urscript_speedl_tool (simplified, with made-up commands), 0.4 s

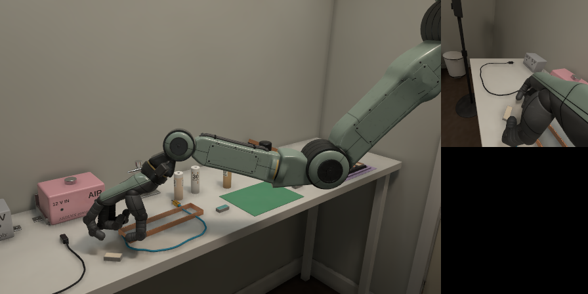R -223 461 721, -5 94 -34, -99 -2 11, 28, tips 22 24 128, 22 89 131, 8 52 89, -13 48 80. Base. Camera 1280, 1 31 95, 100 -3 0

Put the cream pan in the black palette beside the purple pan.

speedl(in_tool([0.001, 0.002, 0.010, 0.01, 0.01, -0.01]), a=5)
rq_move(193)
set_thumb([0.000, 0.000, 0.000])
set_index([0.000, 0.000, 0.000])
set_middle([0.000, 0.000, 0.000])
set_ring([0.000, 0.000, 0.000])
set_base([0.000, 0.000, 0.000])
